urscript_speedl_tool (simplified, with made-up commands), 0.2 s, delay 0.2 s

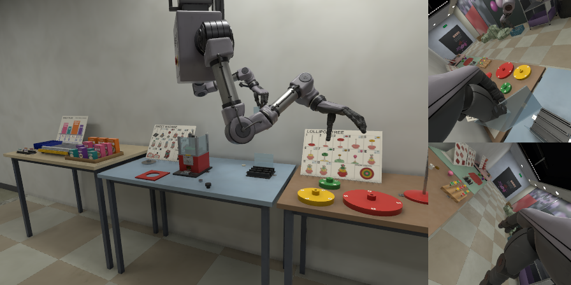R 469 169 912, 12 92 -37, 81 -31 -50, 96, tips 15 -12 123, 26 105 124, 5 106 125, -16 106 122, -40 102 103. L 285 104 1592, 4 100 -7, -58 8 81, 0, tips 15 -42 124, 21 -54 125, 5 -54 125, -12 -43 56, -28 -40 51. Base. Camera 524, -1 20 98, 100 4 0

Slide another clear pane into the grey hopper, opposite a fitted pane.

right: speedl(in_tool([0.000, 0.000, 0.000, 0.00, 0.00, 0.00]), a=5)
right: rq_move(0)
right: set_thumb([0.000, 0.000, 0.000])
right: set_index([0.000, 0.000, 0.000])
right: set_middle([0.000, 0.000, 0.000])
right: set_ring([0.000, 0.000, 0.000])
right: set_little([0.000, 0.000, 0.000])
left: speedl(in_tool([0.000, 0.000, 0.000, 0.00, 0.00, 0.00]), a=5)
left: rq_move(255)
left: set_thumb([0.000, 0.000, 0.000])
left: set_index([0.000, 0.000, 0.000])
left: set_middle([0.000, 0.000, 0.000])
left: set_ring([0.000, 0.000, 0.000])
left: set_little([0.000, 0.000, 0.000])
set_base([-0.283, 0.112, 0.36])
